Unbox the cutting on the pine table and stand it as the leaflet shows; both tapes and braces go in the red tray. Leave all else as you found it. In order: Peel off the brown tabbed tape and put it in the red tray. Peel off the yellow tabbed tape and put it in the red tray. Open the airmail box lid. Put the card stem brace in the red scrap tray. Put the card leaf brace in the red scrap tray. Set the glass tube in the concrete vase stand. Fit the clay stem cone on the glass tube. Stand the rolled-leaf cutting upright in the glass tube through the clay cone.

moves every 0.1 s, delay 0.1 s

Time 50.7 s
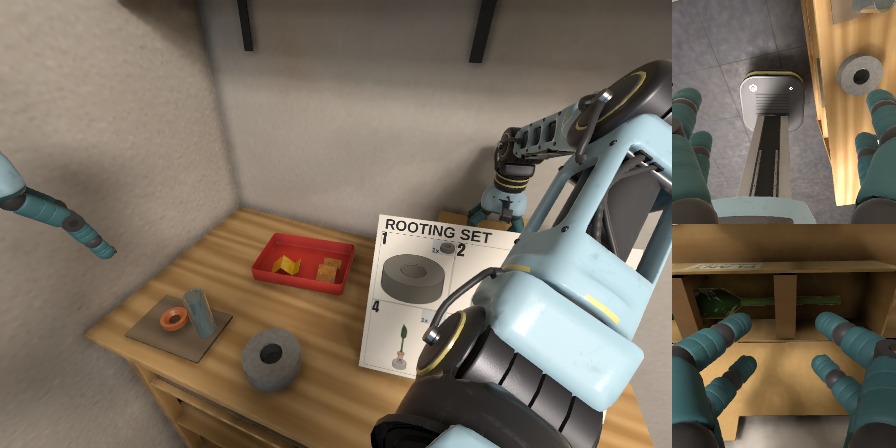C535 R587612391500600501407500537044t519470631i519530631m481530631r481470631e572527322 L425556301500600500556500583112t519566631i519434631m481434631r481566631e434520227 E445535

R500513499
R500526499
R500537499
R500540500
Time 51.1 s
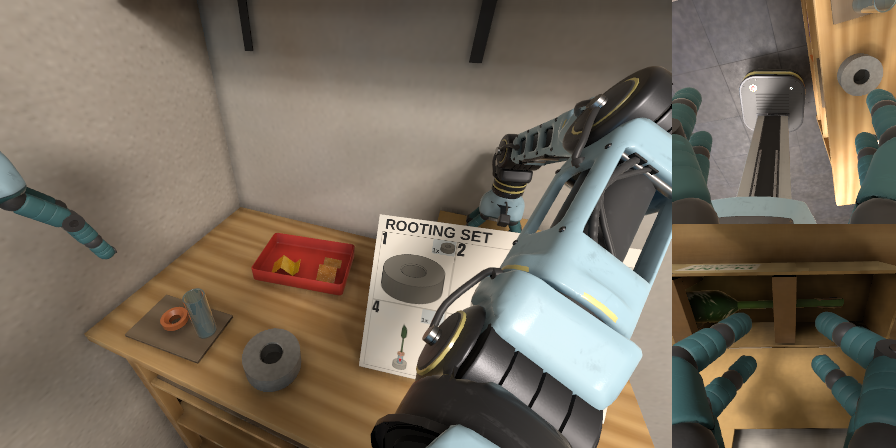C535 R587619392500600501407500537044t519470631i519530631m481530631r481470631e573529323 L425556301500600500556500583112t519566631i519434631m481434631r481566631e434520227 E445535

R500535499
R500528499
R501522498
R500519498
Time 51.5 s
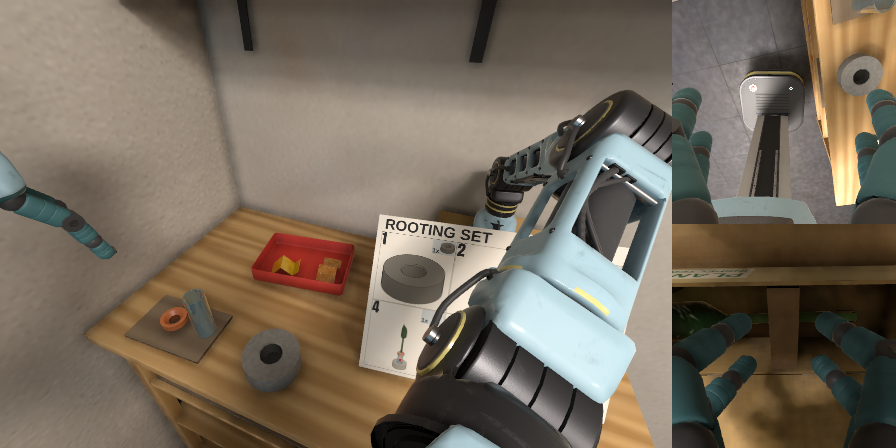C535 R587629392500600501407500537044t519470631i519530631m481530631r481470631e573534326 L425556301500600500556500583112t519566631i519434631m481434631r481566631e434520226 E445535

R500512499
R500507499
hold
hold
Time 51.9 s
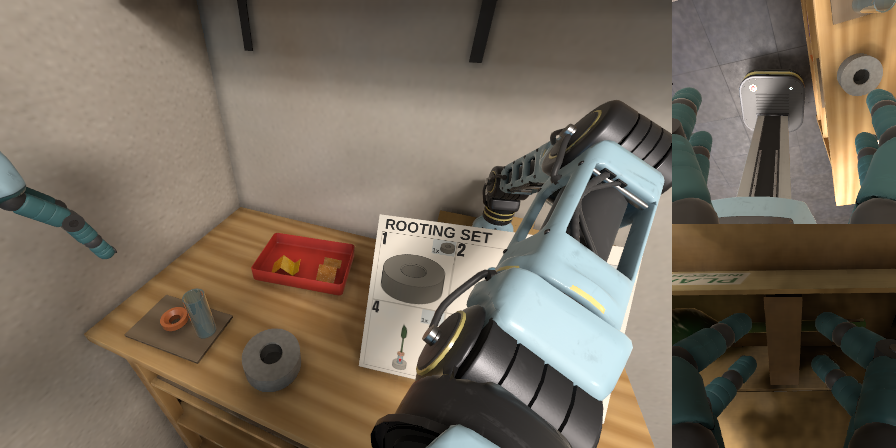C535 R587633392500600501407500537044t519470631i519530631m481530631r481470631e573536327 L425556301500600500556500583112t519566631i519434631m481434631r481566631e434520226 E445535

hold
Rt500505500i500495500m500495500r500505500
hold
Ri500495500m500495500r500505500
Rt500505500i500495500m500494500r500505500
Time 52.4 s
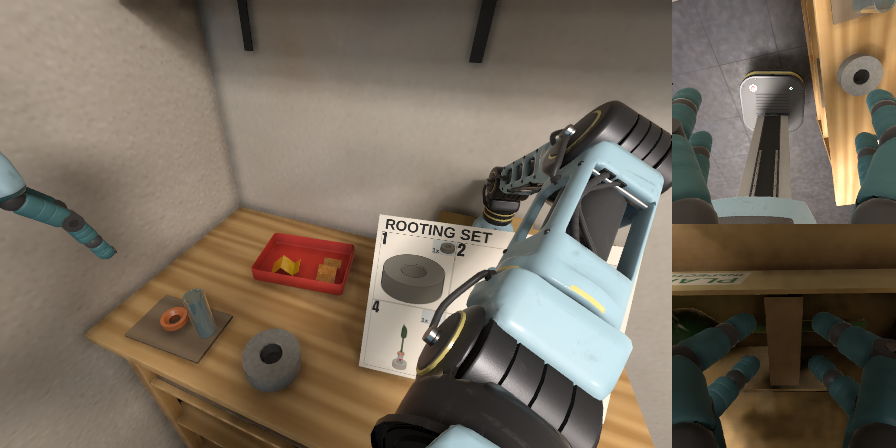C535 R587633392500600501407500537035t519474631i519526631m481526631r481474631e573536327 L425556301500600500556500583112t519566631i519434631m481434631r481566631e434520227 E445535

Rt500505500i500495500m500494500r500505500
Ri500495500m500494500r500505500
Rt500504500i500495500m500494500r500505500
Rt500504500i500495500m500494500r500505500
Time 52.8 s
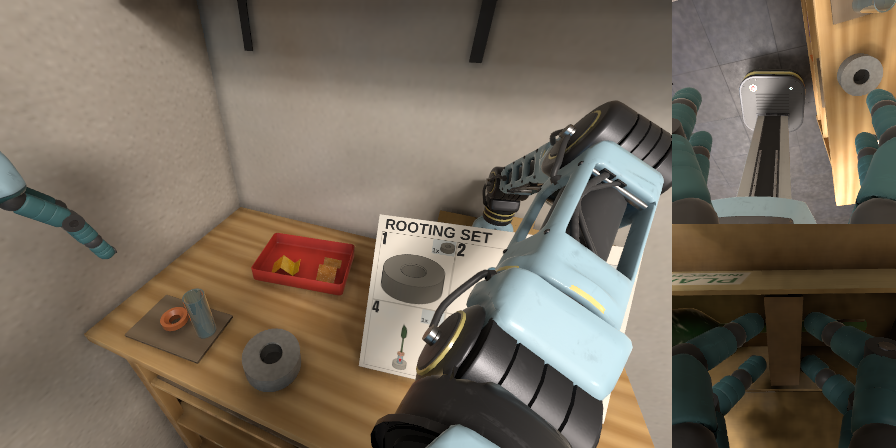C535 R587633392500600501407500537025t519479631i519521631m481520631r481479631e573536327 L425556301500600500556500583112t519566631i519434631m481434631r481566631e434520227 E445535

Rt500504500i500495500m500494500r500505500
Rt500502500i500495500m500499500r500501500
Rt500503499i500495498m500494498r500505498
Rt500507497i500488495m500486494r500513495
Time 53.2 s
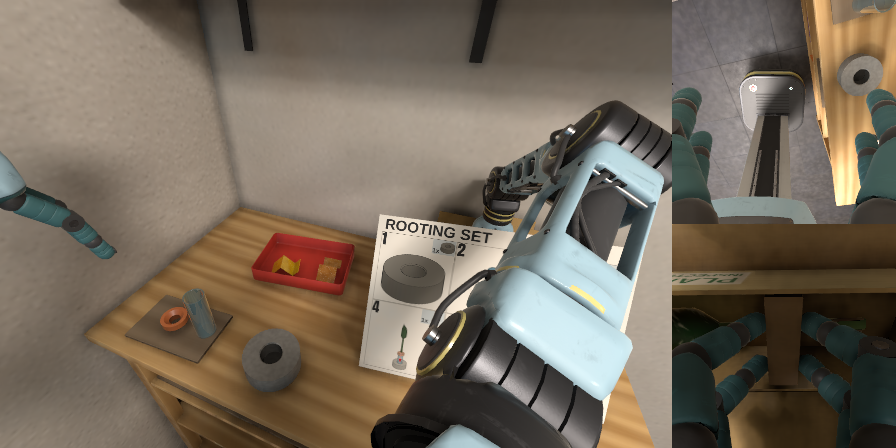C535 R587632392500600501407500537021t519481631i519518632m481518632r481480631e573536327 L425556301500600500556500583112t519566631i519434631m481434631r481566631e434520227 E445535

Rt500512495i500481492m500479491r500520492
Rt500512495i500481492r500520492
hold
Rt500511496
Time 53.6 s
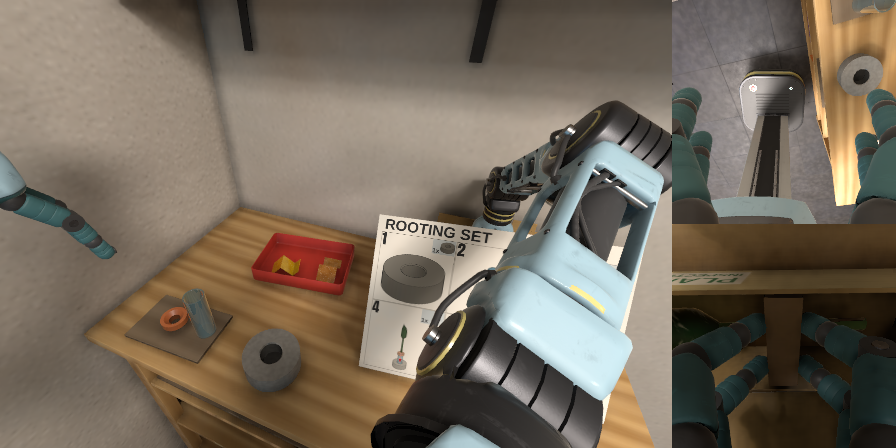C535 R587633392500600501407500537018t519482630i519517631m481517631r481482631e573536327 L425556301500600500556500583112t519566631i519434631m481434631r481566631e434520227 E445535

hold
hold
R500492498
R500483498
R500472498
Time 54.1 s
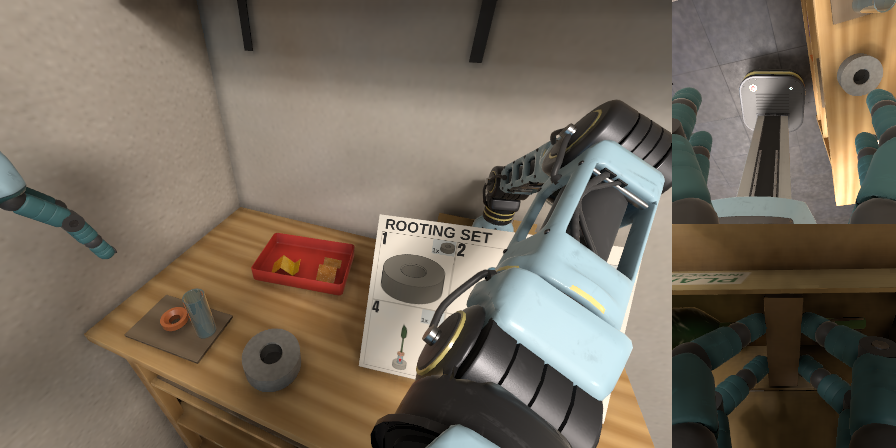C535 R587631392500600501407500537018t519482630i519517631m481517631r481482631e573535327 L425556301500600500556500583112t519566631i519434631m481434631r481566631e434520226 E445535

R500464498
R500458499
R498457499
R490459499e498483490
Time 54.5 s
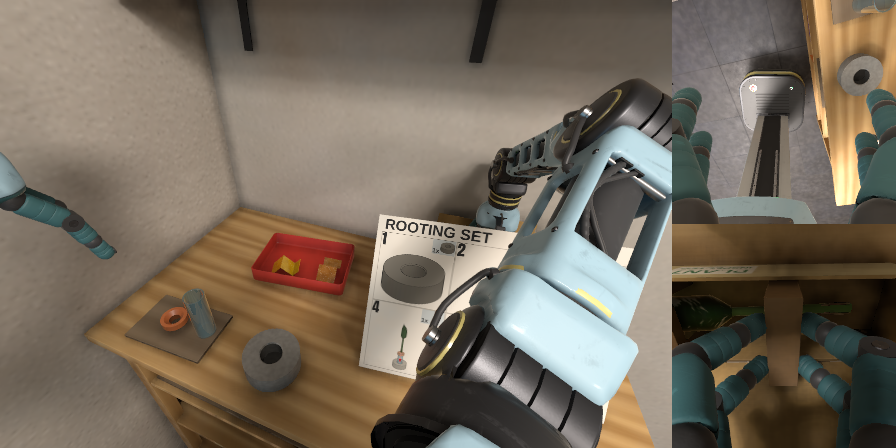C535 R587619392500600501407500537018t519482630i519517631m481517631r481482631e572529324 L425556301500600500556500583112t519566631i519434631m481434631r481566631e434520227 E445535

R479462498499499500500
R463467498
R449472499498498501500
R438477499498498501500
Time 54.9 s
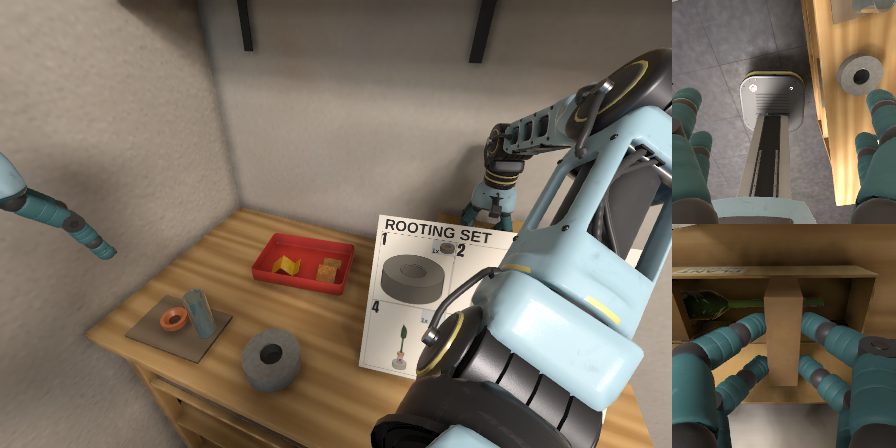C535 R577608392501600500407500536018t519482630i519517631m481517631r481482631e570523321 L425556301500600500556500583112t519566631i519434631m481434631r481566631e434520227 E445535

R433480499498498502500
R431482499498498502500
R431485500498498502500
R430488500498497502500
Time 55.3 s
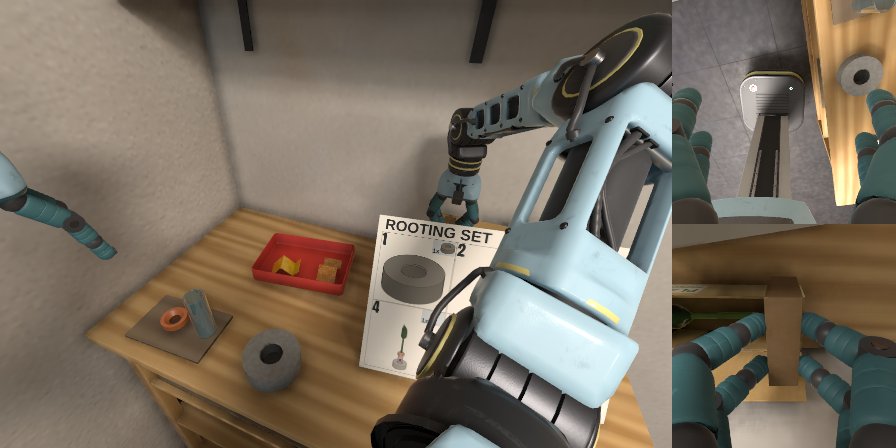C535 R557603391500600498406500534018t519482630i519517631m481517631r481482631e563518321 L425556301500600500556500583112t519566631i519434631m481434631r481566631e434520227 E445535

R430491501498497502500
R429494501498497502500
R429497502499497502500
R429501503499497502500
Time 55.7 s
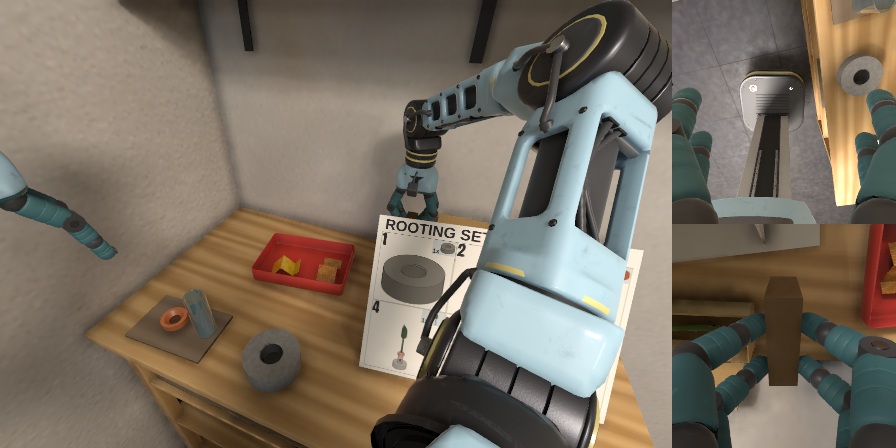C535 R535600392499600496405500531018t519483630i519517631m481517631r481482631e556516325 L425556301500600500556500583112t519566631i519434631m481434631r481566631e434520227 E445535

R429505503500497502500
R429509504500496502500
R430513504500496502500
R432518506501496502500
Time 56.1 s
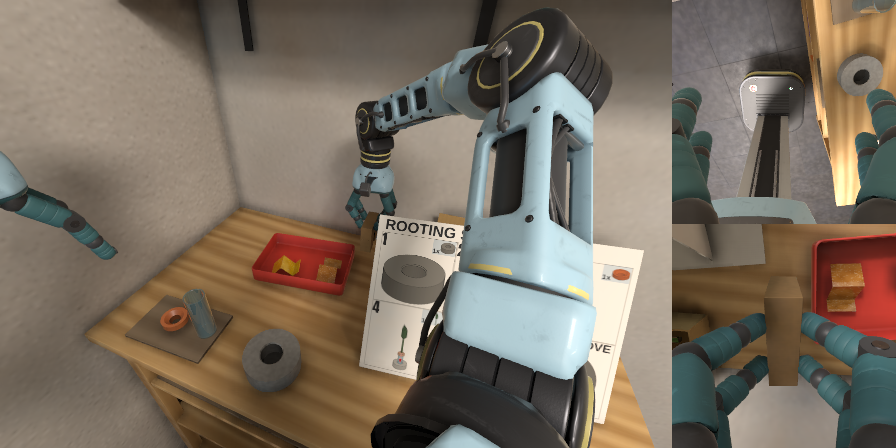C535 R513603393499600495404500527018t519483630i519517631m481517631r481482631e545519331 L426556301500600500556500583112t519566631i519434631m481434631r481566631e434520226 E445535

R433523507502496502500
R436528509503495502500
R439530510505494502500
R449528511506493502500
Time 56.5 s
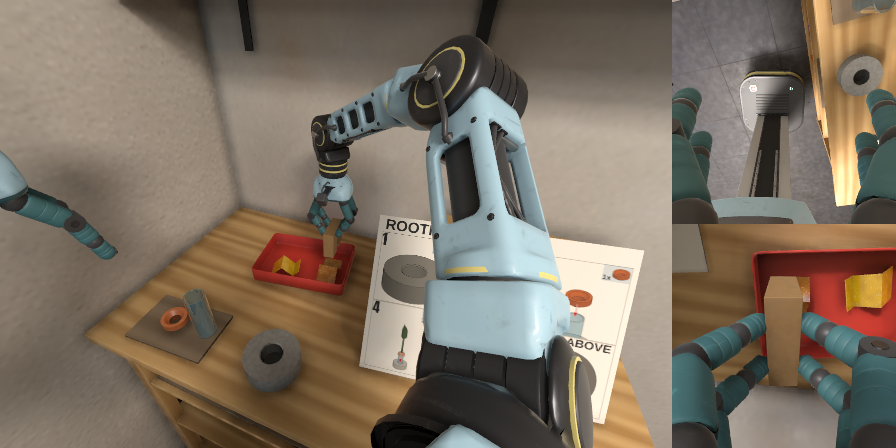C535 R492610396499600497402500522018t519483630i519517631m481517631r481482631e531525337 L426556301500600500556500583112t519566631i519434631m481434631r481566631e434520226 E445535

R461523511508493502500e476522511
R476515508
hold
hold
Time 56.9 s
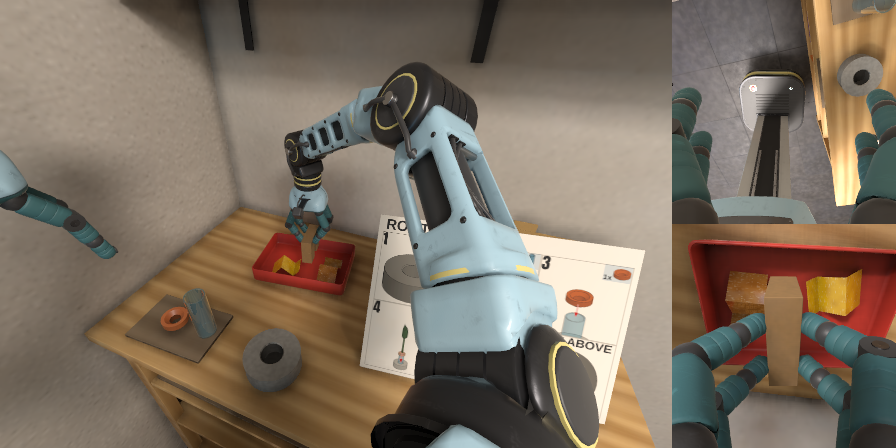C535 R483616399498600503401498516018t519483630i519517631m481517631r481482631e525530339 L426556301500600500556500583112t519566631i519434631m481434631r481566631e435520226 E445535

R499499500501499501500
R500499499
hold
R501501499
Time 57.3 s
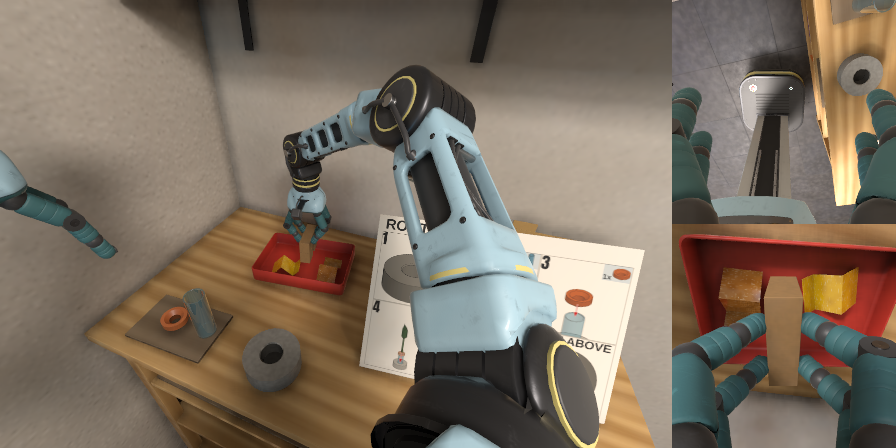C535 R482616399497600504401497515018t519483630i519517631m481517631r481482631e525530340 L426556301500600500556500583112t519566631i519434631m481434631r481566631e434520226 E445535

R501511499
R501523499
R500532499
R500534499
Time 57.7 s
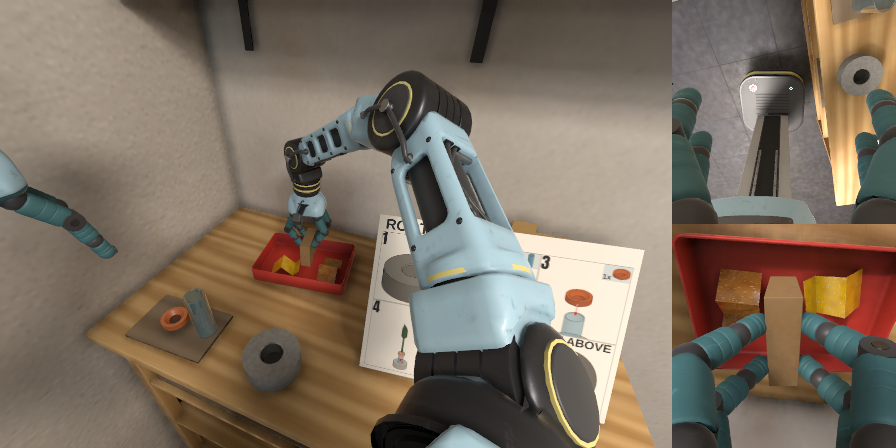C535 R482622399497600504401497515018t519483630i519517631m481517631r481482631e524533341 L426556301500600500556500583112t519566631i519434631m481434631r481566631e434520227 E445535

R500530499
R500523499
R501514499
hold
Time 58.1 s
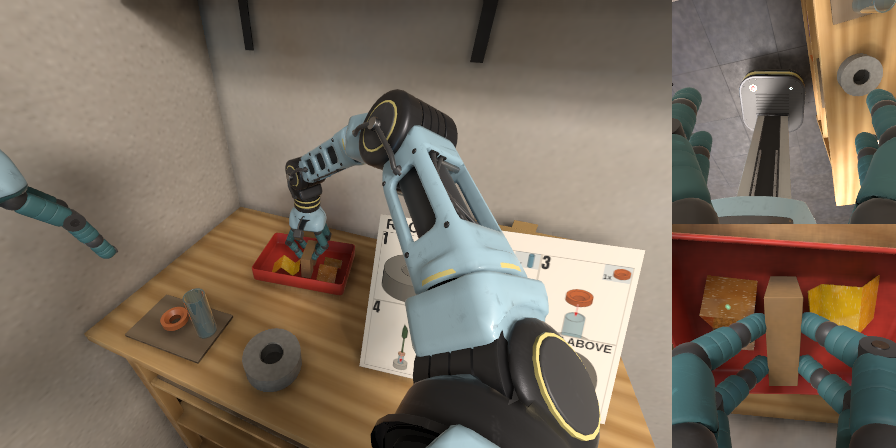C535 R482631399497600504401497515018t519483630i519517631m481517631r481482631e522537342 L426556301500600500556500583112t519566631i519434631m481434631r481566631e434520226 E445535

hold
hold
hold
Rt500508498i500486495m500485494r500515495
Rt500503499i500495498m500495498r500505498
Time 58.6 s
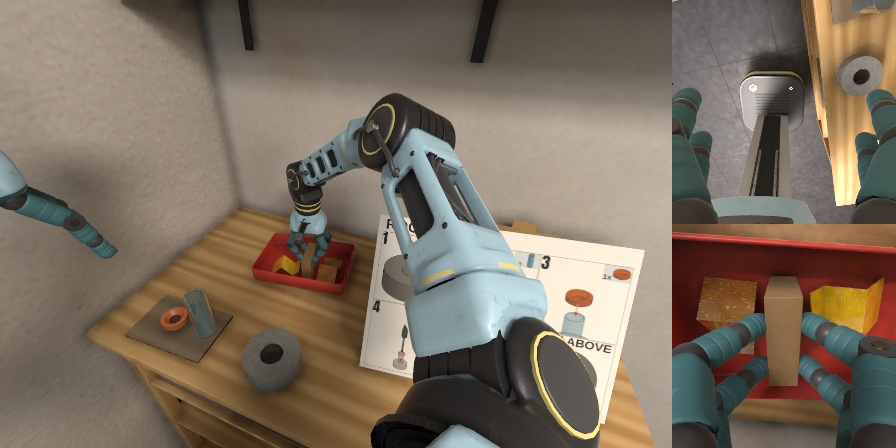C535 R482631400497600504401497515018t519482630i519517631m481517631r481482631e522537342 L426556301500600500556500583112t519566631i519434631m481434631r481566631e434520226 E445535

Rt500499500i500501500m500501500r500499500
Rt500497500i500503500m500503500r500497500
Rt500495500i500505500m500505500r500495500
Rt500488500i500512500m500514500r500488500
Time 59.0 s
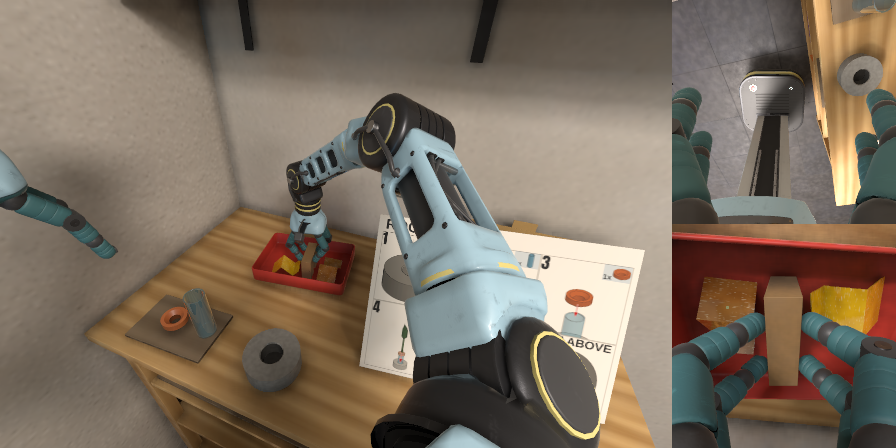C535 R482631400497600504401497515024t519479630i519520631m481520631r481479631e522537342 L426556301500600500556500583112t519566631i519434631m481434631r481566631e434520226 E445535

Rt500490500m500512500r500490500
Rt500494501i500508500m500508500r500493500
Ri500503500
hold
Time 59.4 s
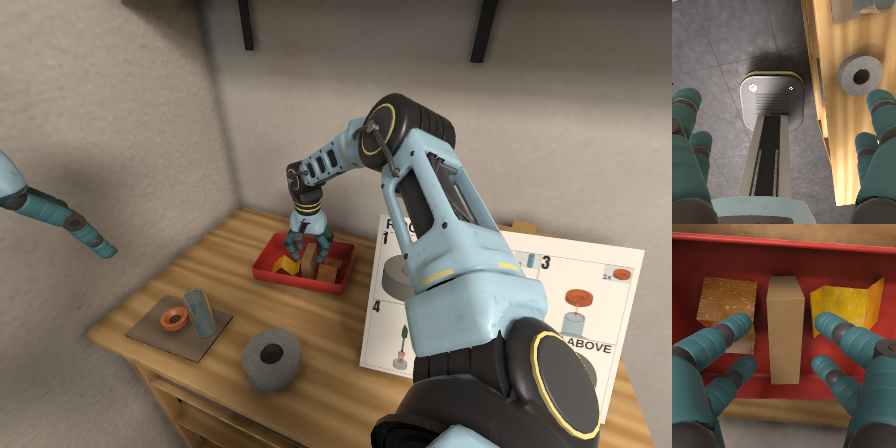C535 R482631400497600504401497515043t519470631i519530631m481530631r481470631e522537342 L426556301500600500556500583112t519566631i519434631m481434631r481566631e434520226 E445535

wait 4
R500496498
R500485498
R502472499
R509465504
R520466509499500500500
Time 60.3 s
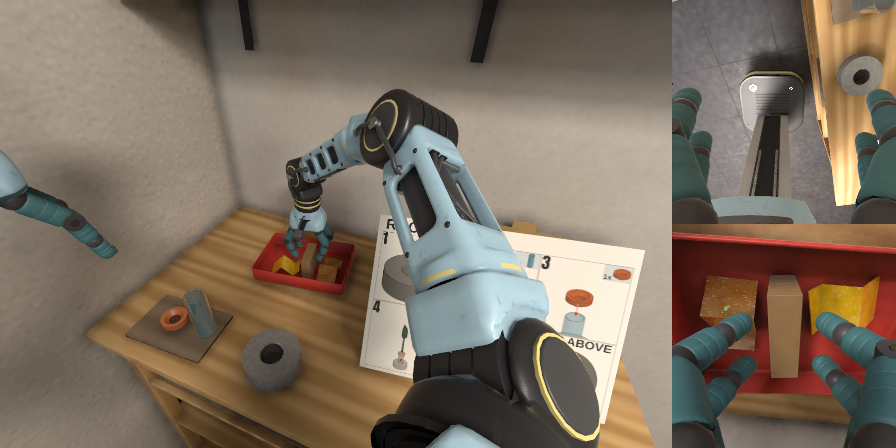C535 R482627400497600504401496515043t519470631i519530631m481530631r481470631e523534341 L426556301500600500556500583112t519566631i519434631m481434631r481566631e435520226 E445535

R537469510498501500500
R553473508
R564475503498502500500
R569476498
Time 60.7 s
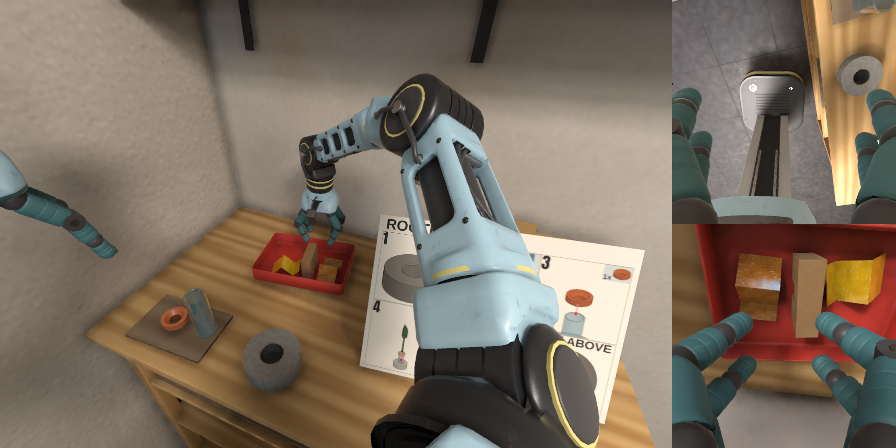C535 R494617403496600503401496516043t519470631i519530631m481530631r481470631e534531340 L426556301500600500556500583112t519566631i519434631m481434631r481566631e435520226 E445535

R571478494499502500500
R571480491499502499500
R571482488499503499500
R572483487499503498500
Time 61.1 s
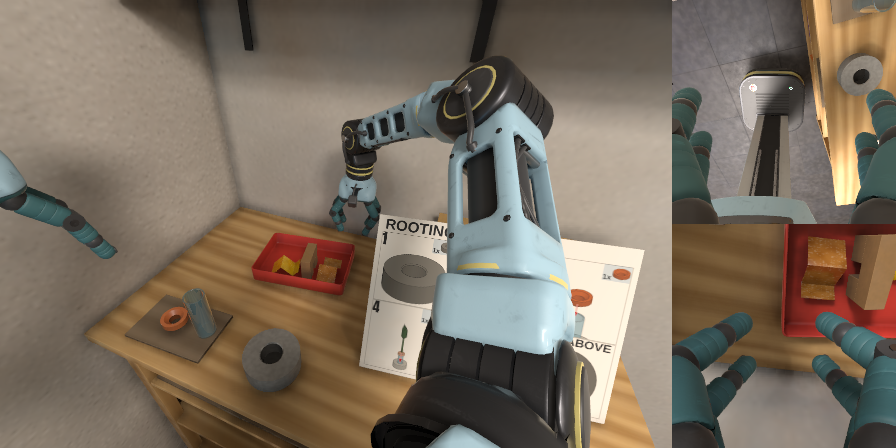C535 R515610403496600502402495518043t519470631i519530631m481530631r481470631e549526335 L426556301500600500556500583112t519566631i519434631m481434631r481566631e434520226 E445535

R573485485499503498500
R573486484499503498500
R573489483499504498500
R573490483499504498500
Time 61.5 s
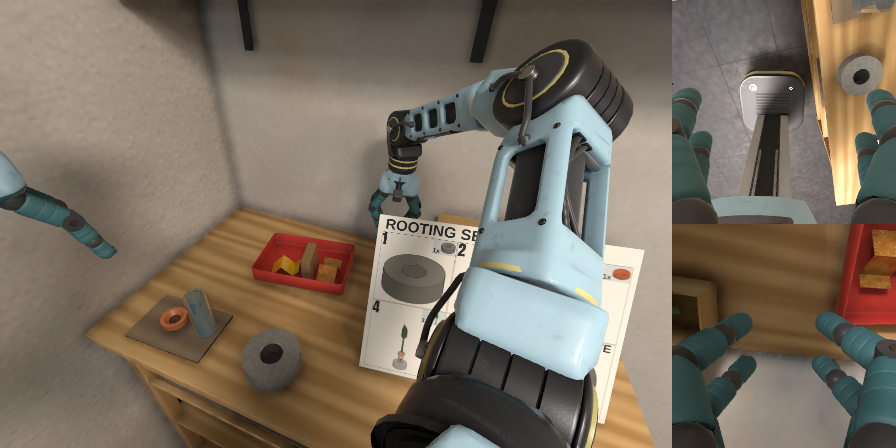C535 R538606399496600502402496521043t519470631i519530631m481530631r481470631e560522328 L426556301500600500556500583112t519566631i519434631m481434631r481566631e434520227 E445535

R573493482499504498500
R574495481500504498500
R573498480500504498500
R574500480500504498500
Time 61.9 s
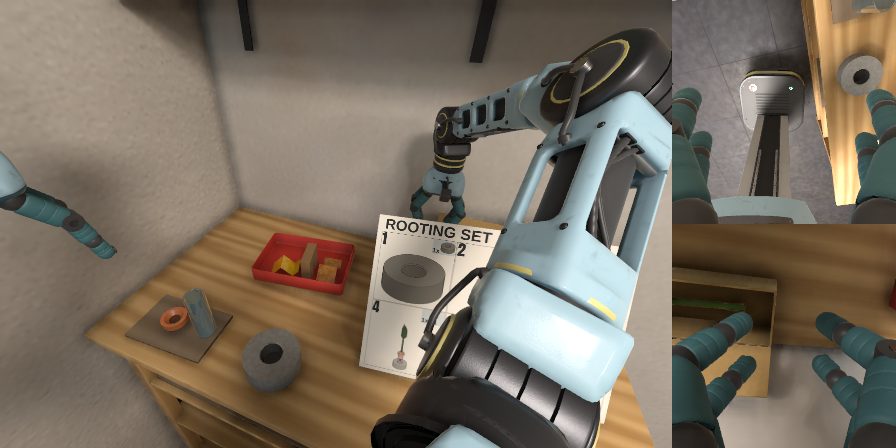C535 R560604395497600501403497525043t519470631i519530631m481530631r481470631e567521321 L425556301500600500556500583112t519566631i519434631m481434631r481566631e434520227 E445535

R573502479500504498500
R572505479500504498500
R572508478500504498500
R572510478500504498500
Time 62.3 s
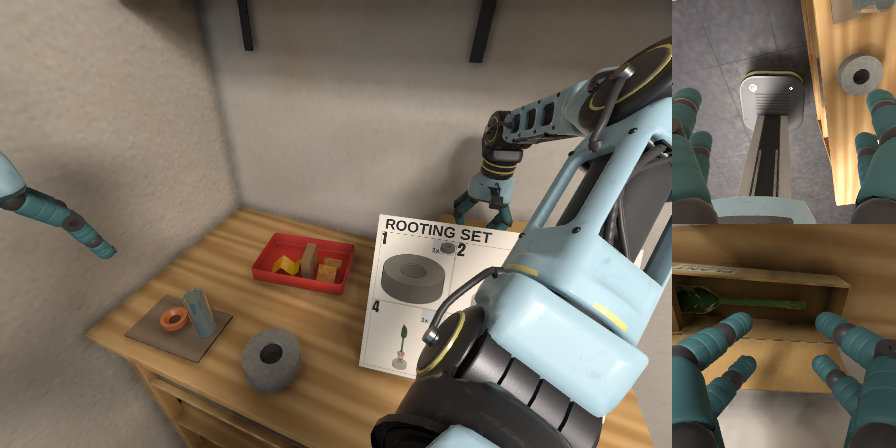C535 R583605389498600502404498529043t519470631i519530631m481530631r481470631e573522317 L425556301500600500556500583112t519566631i519434631m481434631r481566631e434520227 E445535

R571513477501504498500
R569515477501504498500
R560515480501504498500e517521496
R548513483
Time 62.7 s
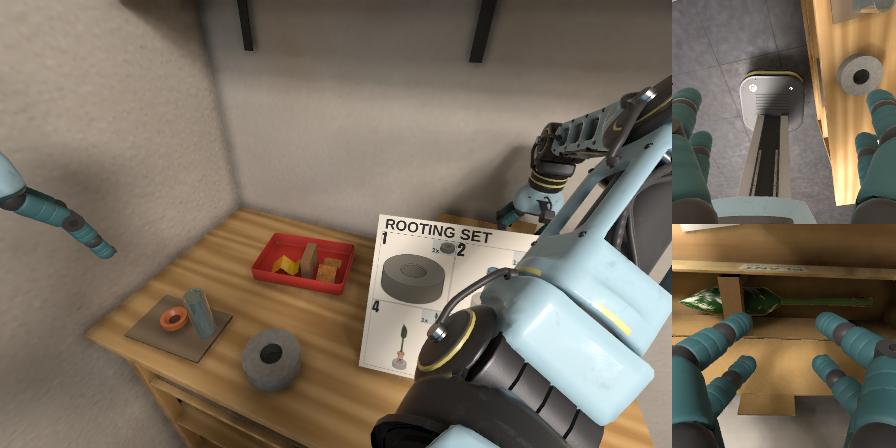C535 R604610383499600502406498533043t519470631i519530631m481530631r481470631e579528315 L425556301500600500556500583112t519566631i519434631m481434631r481566631e434520227 E445535

R531508489
R517504493
hold
R503500498500501499500
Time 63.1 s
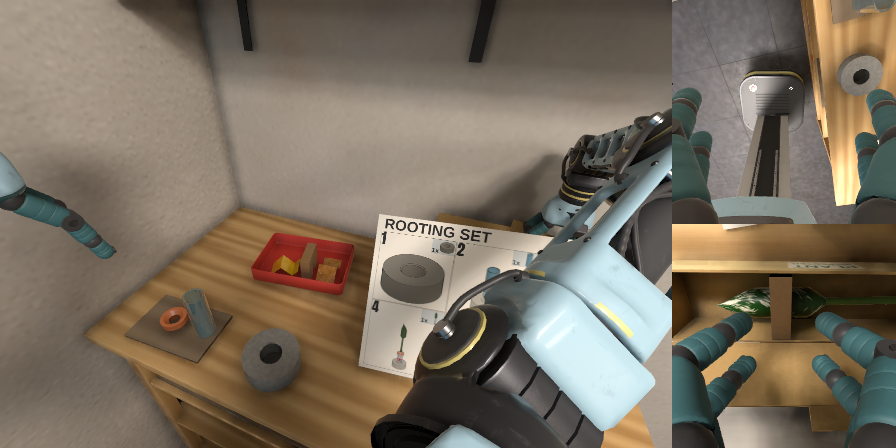C535 R614612381500600503406499534043t519470631i519530631m481530631r481470631e581531314 L425556301500600500556500583112t519566631i519434631m481434631r481566631e434520227 E445535

R501499498
hold
R500501498
R500513499
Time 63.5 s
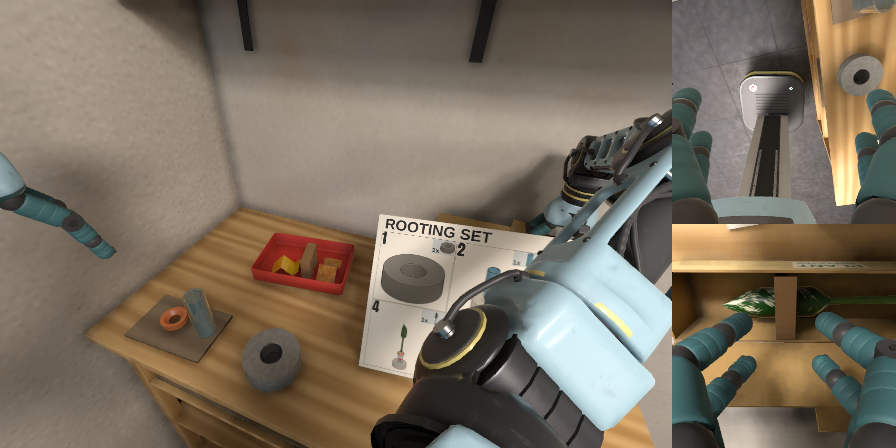C535 R615613380501600502406500535043t519470631i519530631m481530631r481470631e581531315 L425556301500600500556500583112t519566631i519434631m481434631r481566631e434520227 E445535

R500526499501501500500
R499536500
R499540500501501499500
R499535500
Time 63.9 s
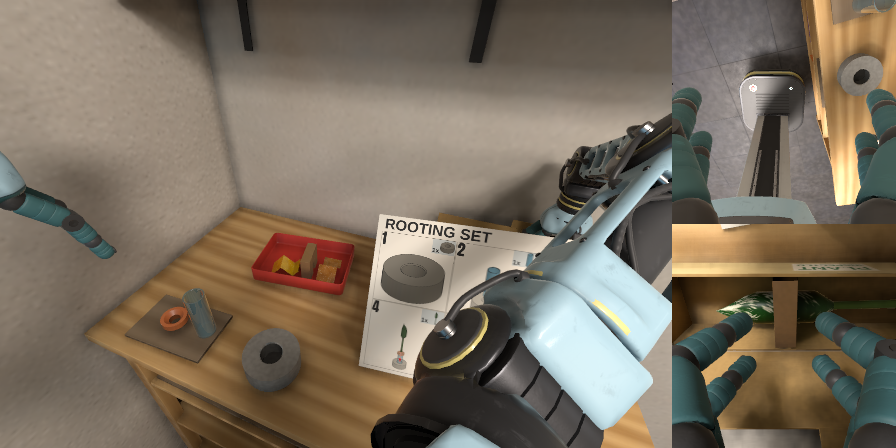C535 R615621381501600503407499536043t519470631i519530631m481530631r481470631e582535317 L425556301500600500556500583112t519566631i519434631m481434631r481566631e434520227 E445535

R500528499
R500522499
R500518499
R500512499
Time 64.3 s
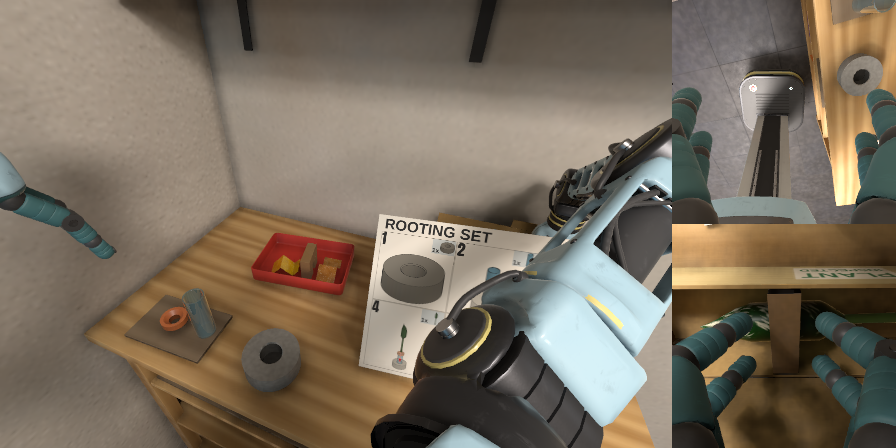C535 R615630381501600503407500536043t519470631i519530631m481530631r481470631e582539319 L425556301500600500556500583112t519566631i519434631m481434631r481566631e434520227 E445535

R500506499
hold
hold
hold
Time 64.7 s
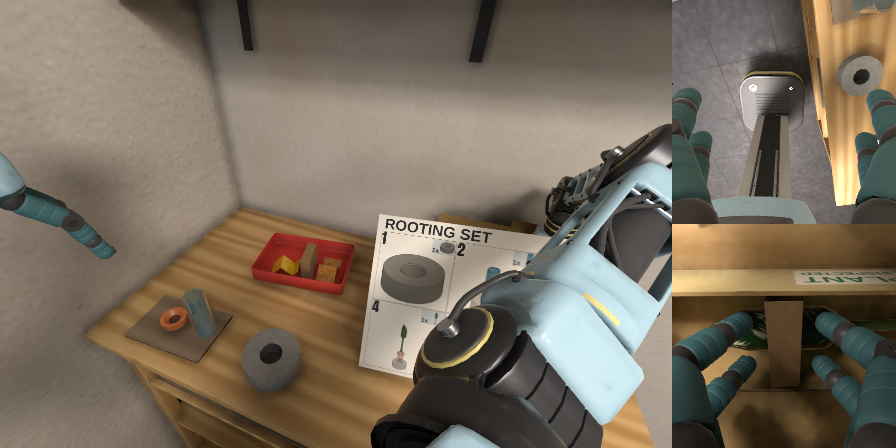C535 R614632381502600503407500536043t519470631i519530631m481530631r481470631e582540320 L425556301500600500556500583112t519566631i519434631m481434631r481566631e434520227 E445535

Rt500506500i500495500m500494500r500505500
hold
Rt500506500i500495500r500505500
Rt500506500i500495500m500494500r500505500
Rt500506500i500495500m500494500r500505500
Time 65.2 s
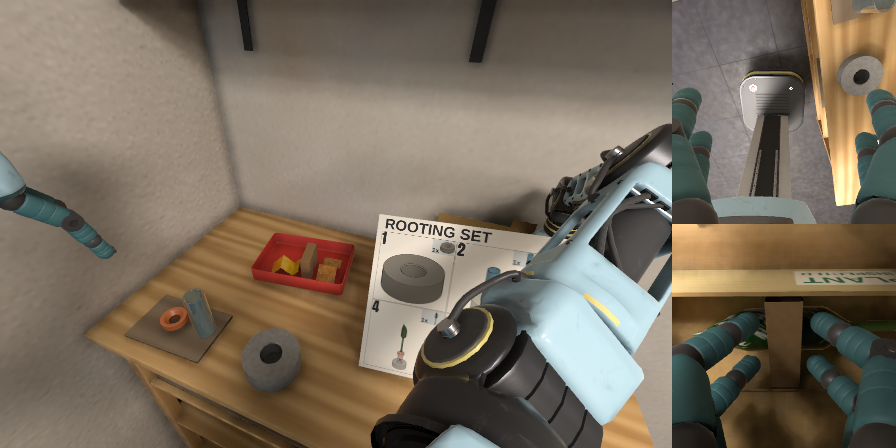C535 R615632381502600503407500536033t519476631i519526631m481525631r481474631e582540320 L425556301500600500556500583112t519566631i519434631m481434631r481566631e434520227 E445535

Rt500506500i500495500m500494500r500505500
Rt500506500i500495500m500494500r500505500
Rt500506500i500495500m500494500r500505500
Rt500501500i500498500m500499500r500505500
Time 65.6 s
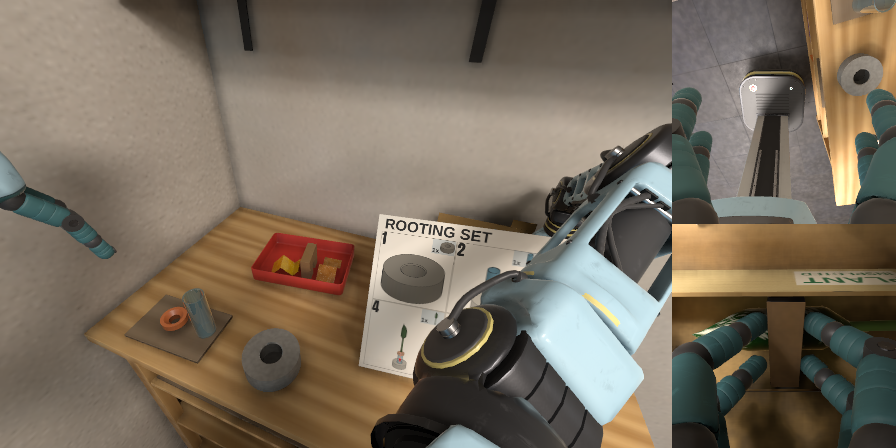C535 R614632381502600503407500536022t519483632i519521631m481519632r481480631e582540320 L425556301500600500556500583112t519566631i519434631m481434631r481566631e434520227 E445535

Ri500501500r500505500
Rt500505498i500495499m500494498r500503499
Rt500511496i500487496m500485495r500510496
Rt500515494i500479492m500478491r500516493
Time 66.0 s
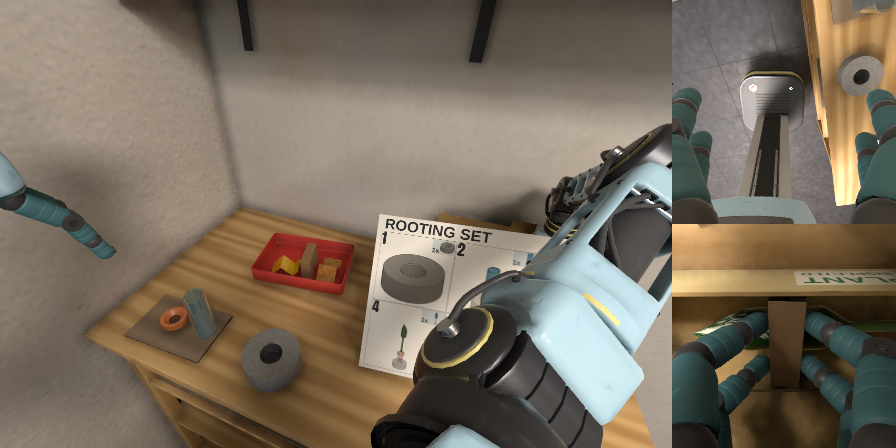C535 R615632381502600503407500536021t519484632i519521631m481519632r481482631e582540320 L425556301500600500556500583112t519566631i519434631m481434631r481566631e434520227 E445535

Rt500515494i500478491m500477490r500519492
hold
Rm500478491
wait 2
R500492498
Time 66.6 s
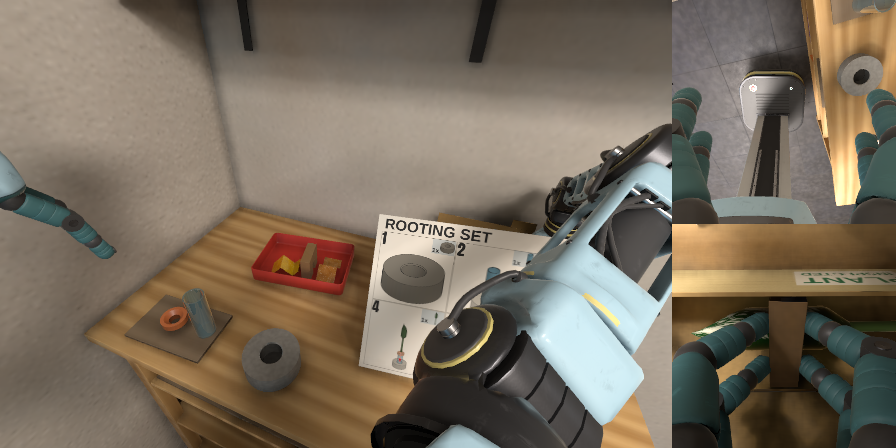C535 R614632381502600503407500536018t519485631i519519631m481518631r481483631e582540320 L425556301500600500556500583112t519566631i519434631m481434631r481566631e434520227 E445535

R500484498
R500473498
R500464499
R500458499
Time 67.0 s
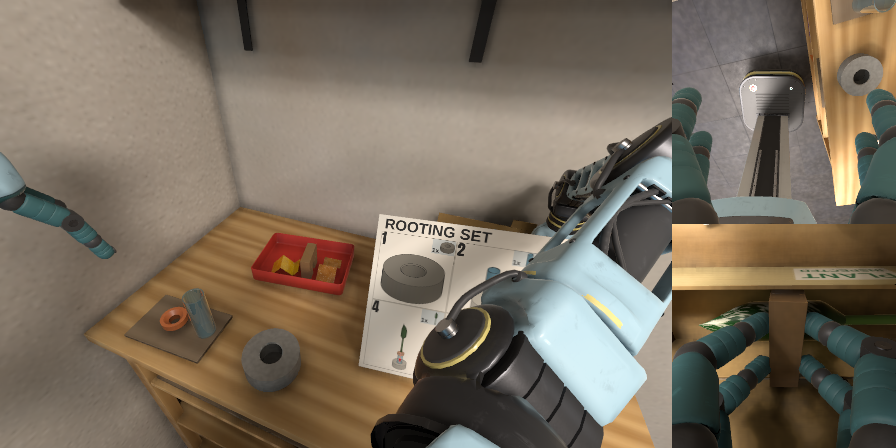C535 R615626381502600503407501536018t519485631i519519631m481518631r481483631e581536318 L425556301500600500556500583112t519566631i519434631m481434631r481566631e434520227 E445535

R498456499500500501500e499484490
R489460500499499502500
R478466501498497503500
R461474503495495505500
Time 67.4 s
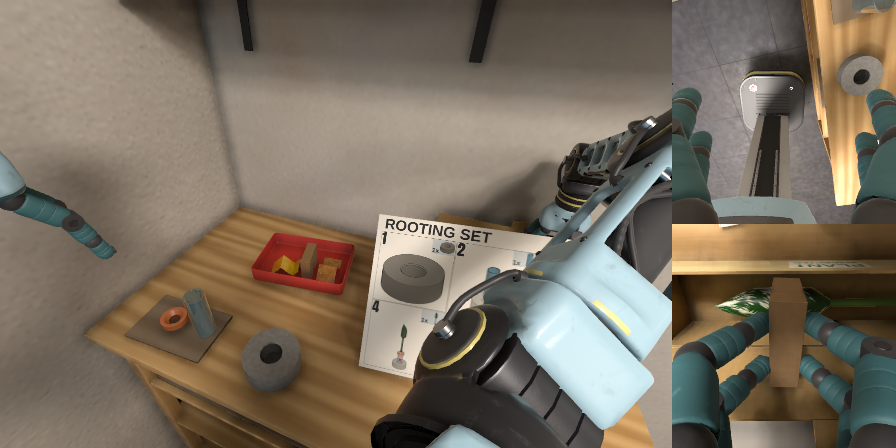C535 R612613381501600503406500535018t519485631i519519631m481518631r481483631e580530315 L425556301500600500556500583112t519566631i519434631m481434631r481566631e434520227 E445535

R447481505494493507500
R436486507492491508500
R432488508492490509500
R431490510493489509500
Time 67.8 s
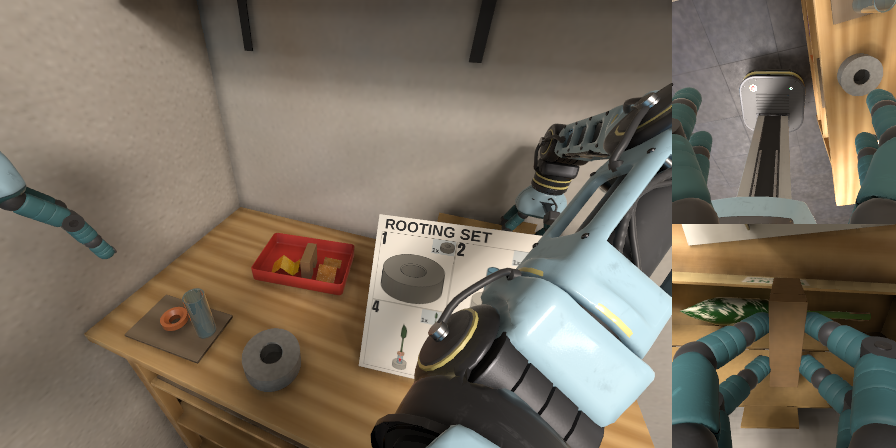C535 R594608383494600495404496527018t519485631i519519631m481518631r481483631e577526316 L425556301500600500556500583112t519566631i519434631m481434631r481566631e434520227 E445535

R431491511493489510500
R431492512494489510500
R431493513495489510500e491511520
R431495515496488509500e491515521
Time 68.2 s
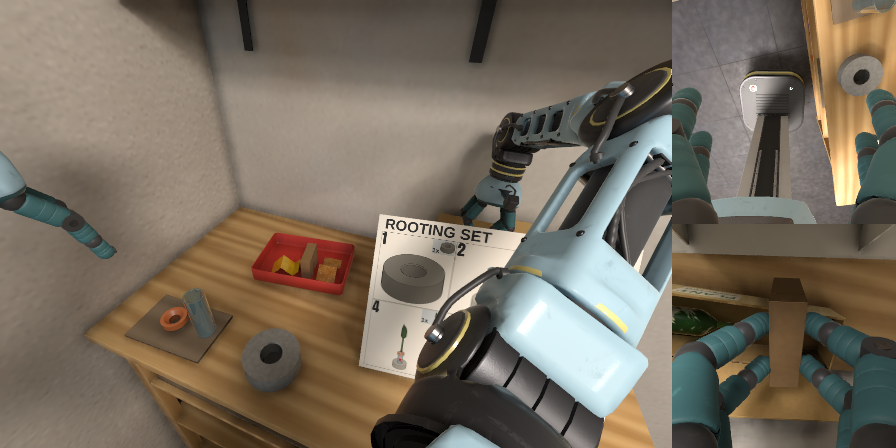C535 R572605386486598487402488516018t519485631i519519631m481518631r481483631e573526321 L425556301500600500556500583112t519566631i519434631m481434631r481566631e434520227 E445535

R431496516497488509500
R431497518498487508500
R431499519499487507500
R431501518501486506500
